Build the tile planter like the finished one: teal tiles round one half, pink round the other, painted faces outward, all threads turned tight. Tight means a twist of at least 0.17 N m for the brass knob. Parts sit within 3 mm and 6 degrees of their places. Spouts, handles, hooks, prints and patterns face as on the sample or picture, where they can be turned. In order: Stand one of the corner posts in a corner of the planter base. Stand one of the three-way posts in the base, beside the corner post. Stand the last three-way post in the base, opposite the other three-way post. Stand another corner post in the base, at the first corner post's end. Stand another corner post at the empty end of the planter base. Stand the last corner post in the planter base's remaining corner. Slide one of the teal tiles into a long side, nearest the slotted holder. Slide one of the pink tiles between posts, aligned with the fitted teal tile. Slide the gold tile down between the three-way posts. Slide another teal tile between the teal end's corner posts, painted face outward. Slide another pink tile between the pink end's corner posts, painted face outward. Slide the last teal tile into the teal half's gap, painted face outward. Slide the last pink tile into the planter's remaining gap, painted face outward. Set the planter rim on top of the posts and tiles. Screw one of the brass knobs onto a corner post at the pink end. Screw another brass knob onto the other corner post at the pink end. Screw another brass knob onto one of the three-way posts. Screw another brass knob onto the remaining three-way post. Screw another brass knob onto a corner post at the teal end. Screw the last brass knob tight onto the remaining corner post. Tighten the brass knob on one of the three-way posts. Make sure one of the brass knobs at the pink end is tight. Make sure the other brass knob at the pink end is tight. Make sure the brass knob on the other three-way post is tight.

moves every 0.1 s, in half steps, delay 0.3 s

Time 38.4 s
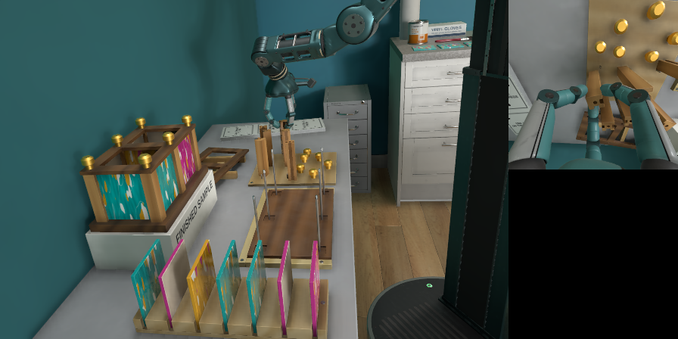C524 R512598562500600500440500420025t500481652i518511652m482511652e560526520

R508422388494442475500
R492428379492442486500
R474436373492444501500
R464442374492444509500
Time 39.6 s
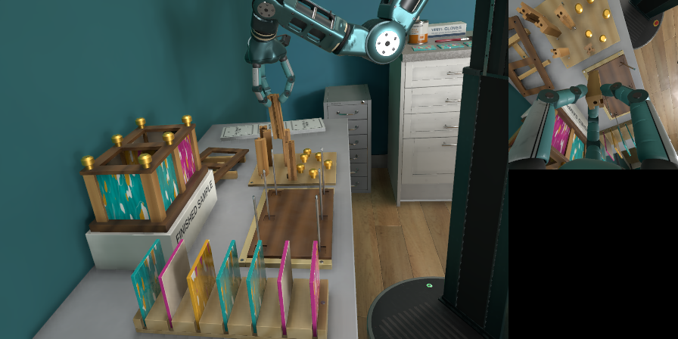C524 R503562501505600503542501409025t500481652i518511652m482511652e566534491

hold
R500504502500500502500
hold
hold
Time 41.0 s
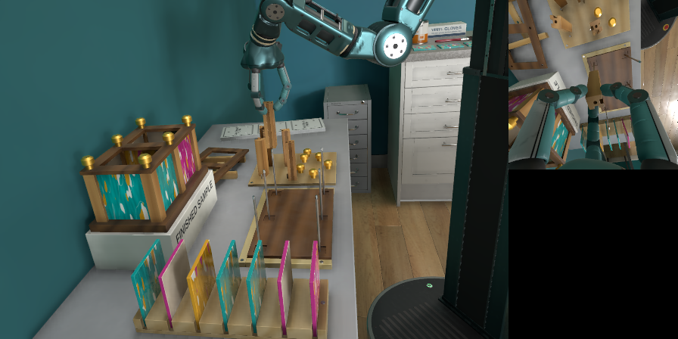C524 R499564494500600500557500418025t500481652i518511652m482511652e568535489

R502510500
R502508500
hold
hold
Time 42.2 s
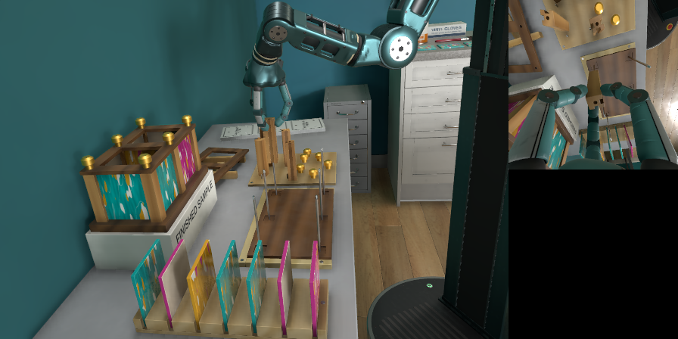C524 R499577494500600500557500418025t500481652i518511652m482511652e572537490

R502552500i491493496m509493496
R500530500i491493496m509493496
R500514500i491493496m509493496
R500508500i491493496m509493496
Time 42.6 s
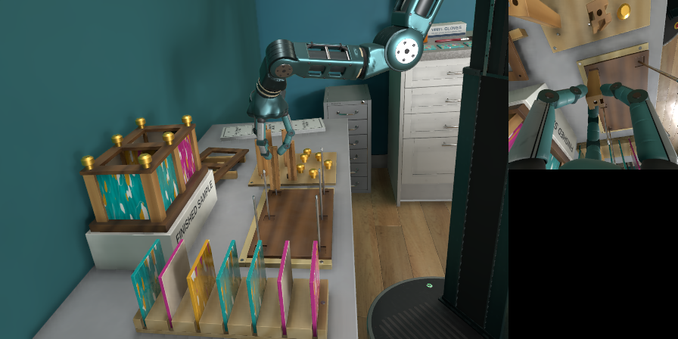C524 R500595494499600500557500418025t500481652i518511652m482511652e575539490

R500506500i491493495m509493495
R500504500i491493495m509493495
Ri491493495m509493495
Ri491493496m509493496
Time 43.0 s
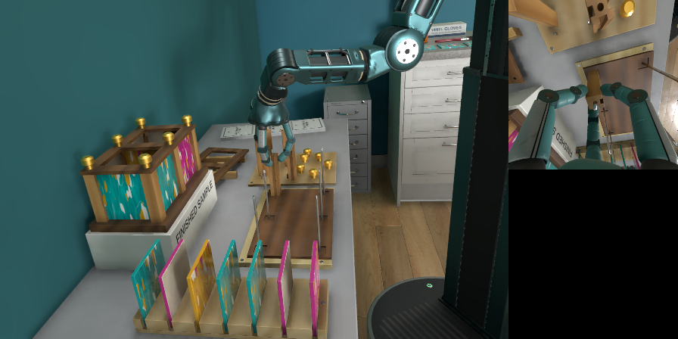C524 R500598494499600500557500418025t500481652i518511652m482511652e575539491

Ri491493496m509493496
Rt500507497i494495497m507495497
Rt500502499i498498499m502498499
Rt500499500i501500500m499500500
Rt500499500
Rt500498500i501501500m498501500
Rt500498500i502501500m498501500
Rt500493500i505503500m495503500
Rm496502500
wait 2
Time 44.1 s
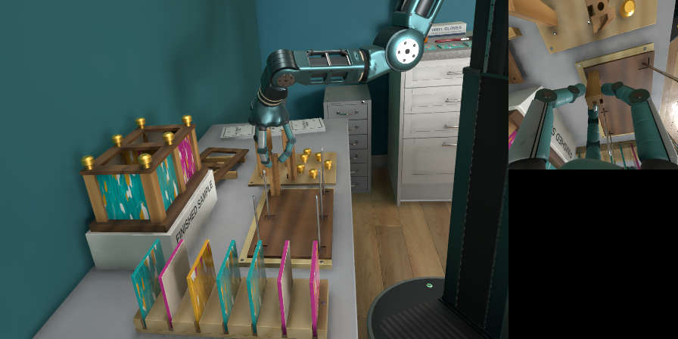C524 R499598494499600500557501418031t500477653i521512652m479512652e575539491

R500498500
R500488500
R500474502
R499452506
R499438518500504498500t500499500i501500500m499501500
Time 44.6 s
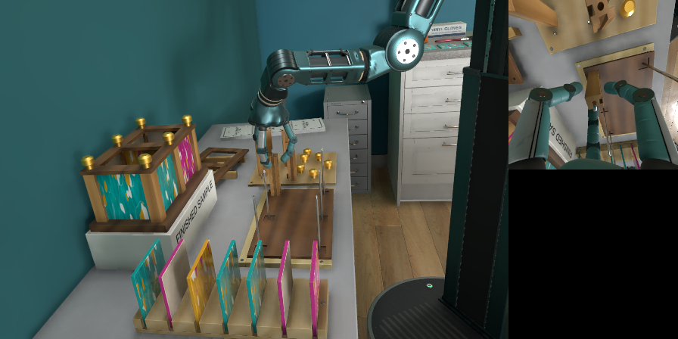C524 R500598494499600500557501418040t500472653i525514652m476514652e575539491

R495446550500510498500
R491466582500516498500
R490484600501518496500
R491492604501518496500
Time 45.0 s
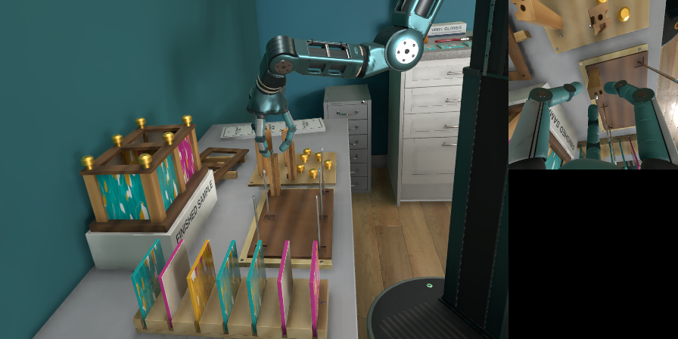C524 R499590495499600500556501417040t500471653i525514652m475514652e575539491

R491496604502518498500
R491500604502518500500
R492500602502516500500
R494504603502516500500
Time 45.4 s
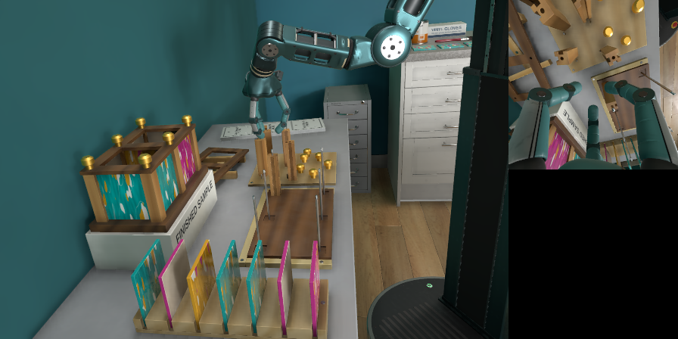C524 R498585514501600500546499411042t500471653i525515652m475515652e570537497

R494508603502516502500
R494512601500516502500
R494520588500514502500
R495526572500512502500
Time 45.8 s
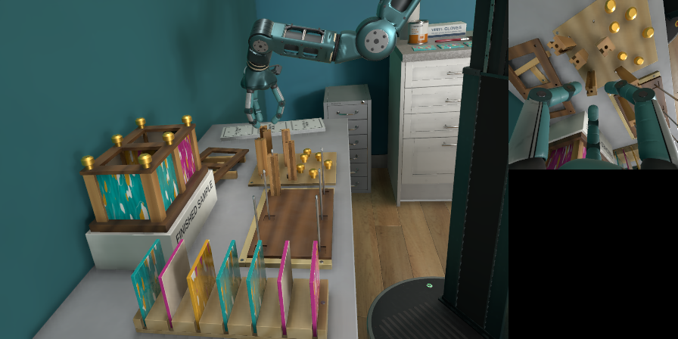C524 R496585536502600501535500406042t500471653i525515652m475515652e566533506

R499526540
R499520516
R500512500
hold
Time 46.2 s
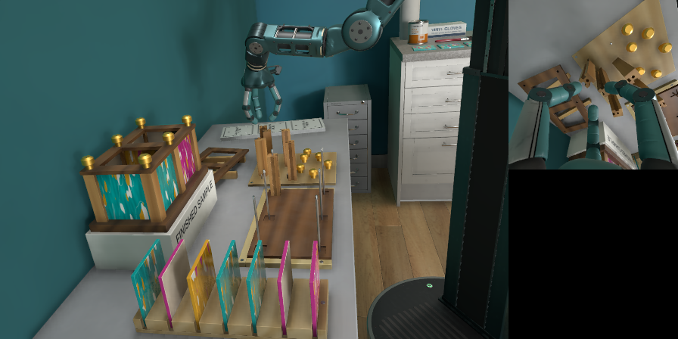C524 R495589554501600499525499403042t500471653i525515652m475515652e561528515

hold
hold
R500500500500502500500
hold
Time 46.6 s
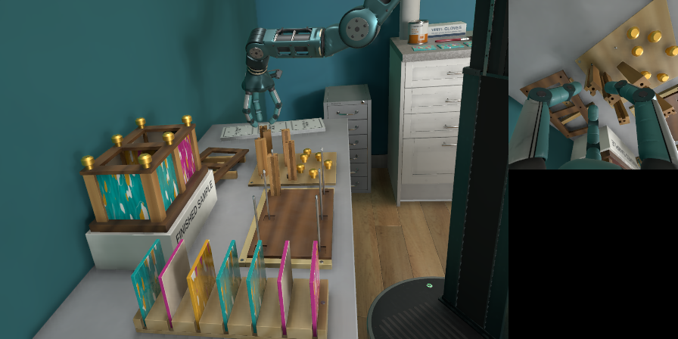C524 R495592556500600500524500403042t500471653i525515652m475515652e560528516

hold
R500506500
R500516502t500503500i498499500m502499500
R499528504t500506500i496498500m504498500
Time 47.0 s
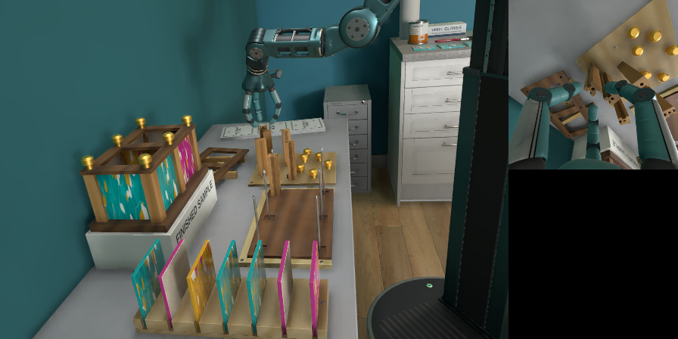C524 R495592556500600500524500403042t500471653i525515652m475515652e560528516

R500534502500500502500
R502530500t500506500i496498500m504498500
R502522500t500506500i496498500m504498500
R500510500t500506500i496498500m504498500
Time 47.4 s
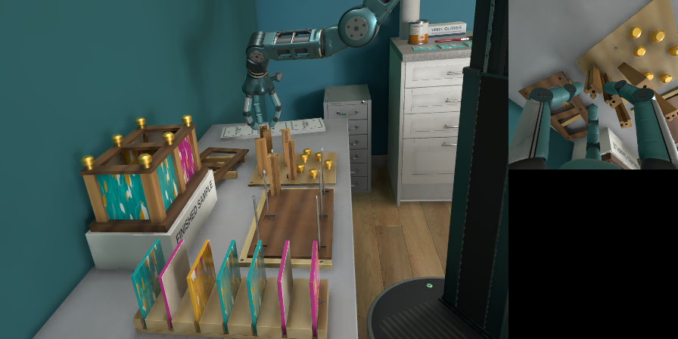C524 R495595556500600500524500403038t500473653i524514652m476514652e560527516

Rt500506500i496498500m504498500
Rt500501500i499500500m501500500
Rt500504498i495497498m505497498
Rt500506496i491495495m509495495
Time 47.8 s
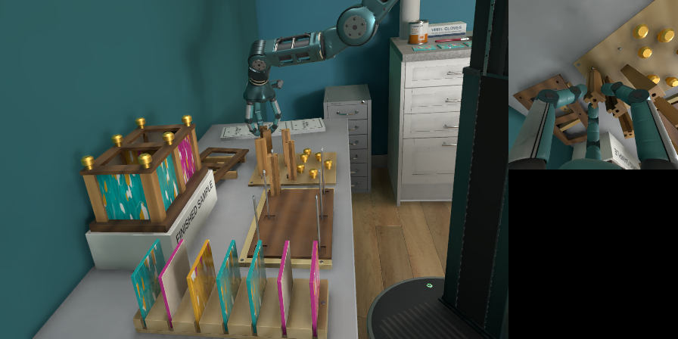C524 R495600557499600500524500403027t500481653i520511653m480511653e559527516

Rt500506497i491495496
Rt500504498m508496496
Rm507496497
hold
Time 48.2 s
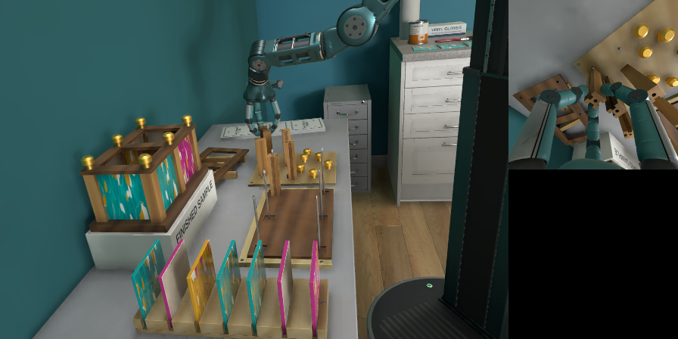C524 R495600557499600500524500403023t500483652i519511652m481511652e559527516

Rm507497497
Rm507497497
R500498500
R500490500
R500480500500502502500
R496466499496516511500t500503499i491496496m508497497
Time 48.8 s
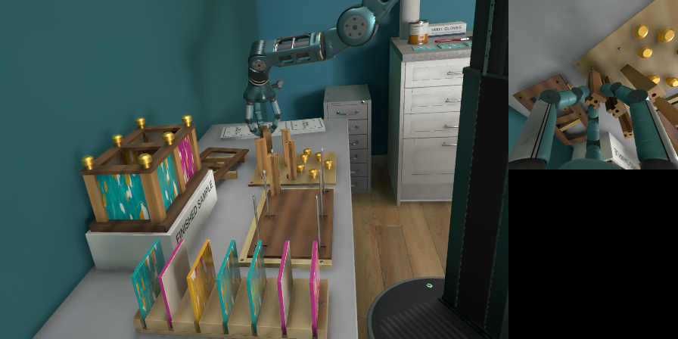C524 R495600557499600500524500403022t500484651i518511652m482510652e559527516

R491456496490532521500i491496496m508497497
R486450489482546529500i491496496m508497497
R487452481478554533500i491496496m508497497
R491456470474558530500i491496496m508498497
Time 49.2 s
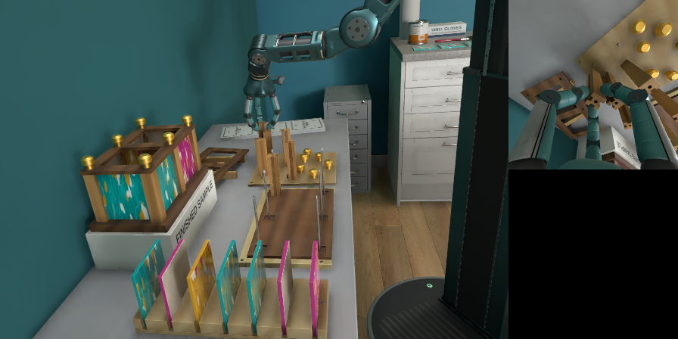C524 R494595556494600498517499401022t500484652i518511652m482510652e561528516

R498460457469558525500i491496496m508498497
R503464448465558522500i491496496m509497497
R510468443464558518500t500504498i489496495m510497496
R513470437464558518500t500505498i488495495m511496495
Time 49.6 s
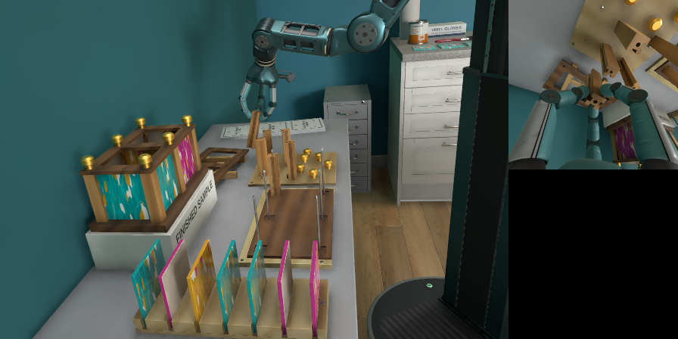C524 R491585551470595489480483404022t500484652i518511652m482511652e565531515

R516474434464558518500i488495495m512496495
R516480432465556516500i488495495m512496495
R514484431465556516500i489496495m513496495
R513488427463558516500i489496495m513496494
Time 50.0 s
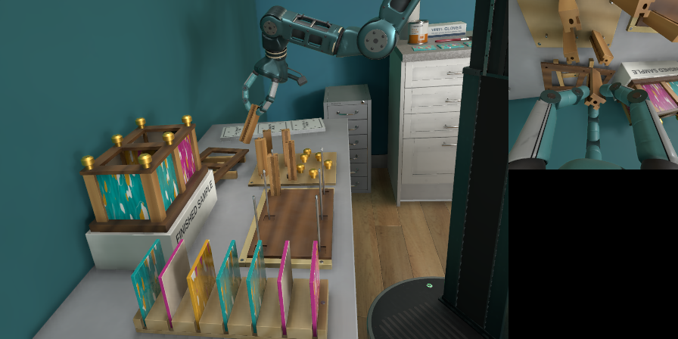C524 R493578539451586483448456427021t500485651i518510652m482511652e570535513

R513490427463560514500i488496495m513496494
R511490429463560512500i488496495m513496494
R507492430464558510500i488496495m512496495
R503492429462558507500i488496495m513496495
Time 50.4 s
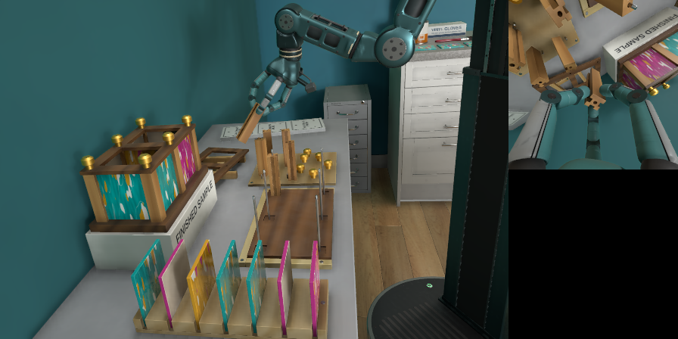C524 R495574524435575487432435467021t500485651i517510652m482511652e579540507

R501490429461558503500i488496495m513496495
R501488429460558497500i488496494m513496494
R501488429459558491500i488497495m513496494
R496484430460556485500t500503499i488497495m513496494
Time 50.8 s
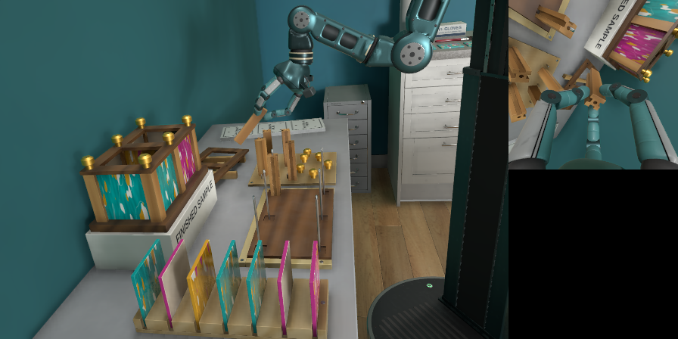C524 R496572510427569498432428514021t500485651i517510652m482511652e586543502

R494482430463556481500i488497495m513496494
R493480428464556473500i488497495m513496494
R493480428467554470500i488497495m513496494
R491476427470552464500i488497495m513496494
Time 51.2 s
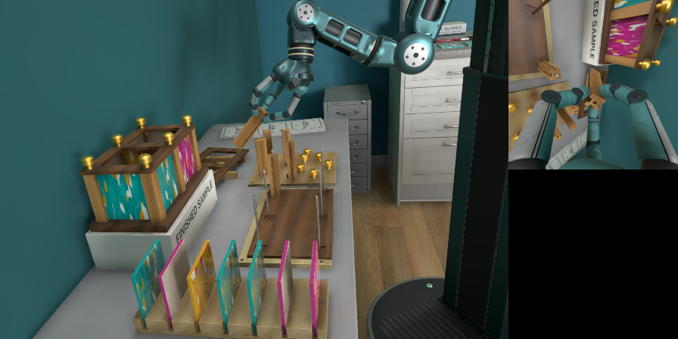C524 R496569495434575507442444559021t500485651i517510651m482511652e585543498

R491476427471550458500i488497495m513496495
R489474427474548455500i488498495m513496495
R489478429476546453500i488498495m513496494
R491488437478544451500i488497495m513496494
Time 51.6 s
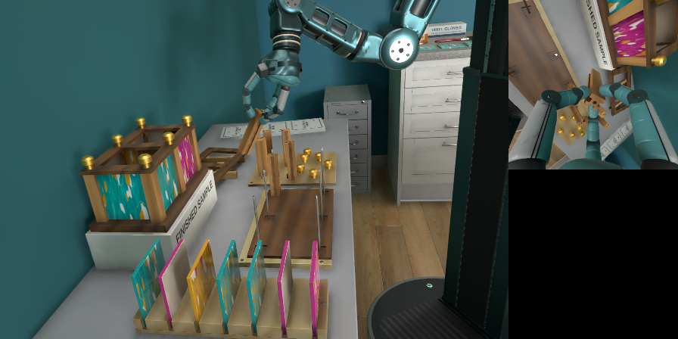C524 R495565480457590510461471587021t500485652i517510651m482511652e574539494

R493498450482538456500i488497495m514496494
R497506471489524472500i488498495m513497494
R500512490i488498496m513497495
Ri488498496m513497495
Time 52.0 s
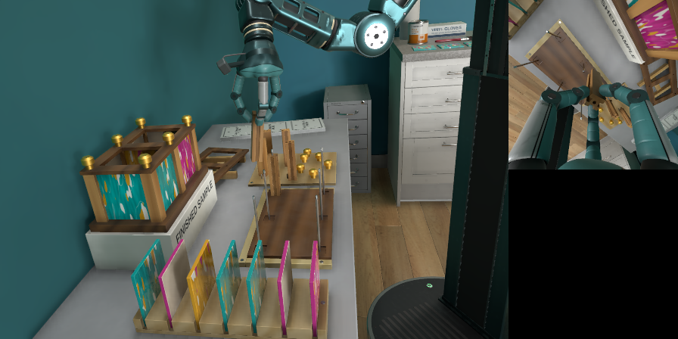C524 R494562466492600503486496599021t500485652i517510651m482511652e559529490

Rt500503499i488498495m513496495
Ri487497494m514496494
Ri487498494m514496494
Ri488498495m513497495
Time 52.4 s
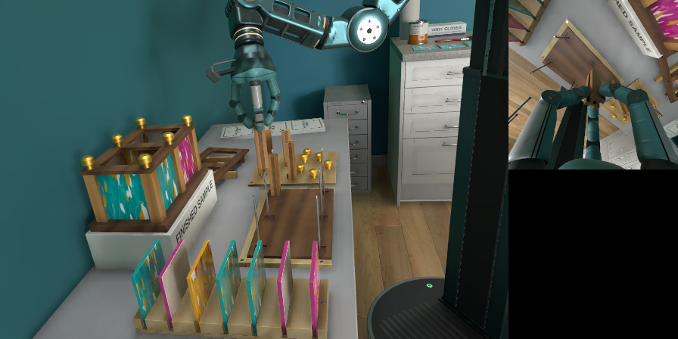C524 R494564463500600500493500600021t500485652i517510652m481511652e555526489

Ri488498495m513497494
Ri488498495m513497494
Ri488499495m514496494
R500500500500502500500t500502499i488499495m513497495
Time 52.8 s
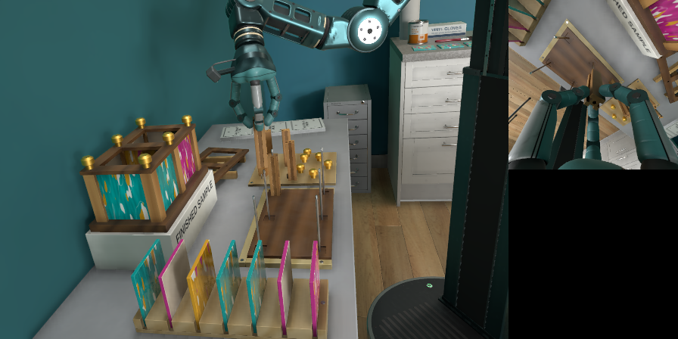C524 R494564463500600500493500600021t500485652i517510651m481511652e555526489

R500502498500512498500i488498495m513497495
R500504498498522498500i487498495m514497495
R500506498498528498500i487498495m514497495
R500506498500528498500i487498495m514496494
